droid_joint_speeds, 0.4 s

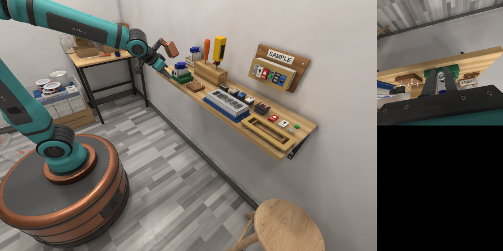R joints 2 -11 122 19 33 -30, 656 16 893, 59 16 -79, -26 96 -1, 19. Base. Camera 421 -776 1290, 31 67 -67, 92 -39 4

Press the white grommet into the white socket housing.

[0.00, 0.04, -0.04, 0.03, 0.00, -0.01, 1.00, 0.000, 0.000, 0.000]
